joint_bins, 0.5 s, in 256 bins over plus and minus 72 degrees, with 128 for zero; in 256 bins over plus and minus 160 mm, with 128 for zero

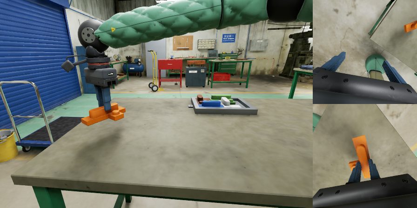R joints 105 8 -103 84 -75 80 -52, 787 183 102, 0 0 -100, 82 57 0, 22. L joints 111 74 -91 119 104 -104 47, 611 426 239, 0 0 -100, 0 -100 0, 110. Torso joints 528. Camera 282 138 262, 92 -24 -32, -26 -97 -3

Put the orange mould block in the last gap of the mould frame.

132 146 122 140 129 125 168 1 128 128 128 128 128 128 128 255 128
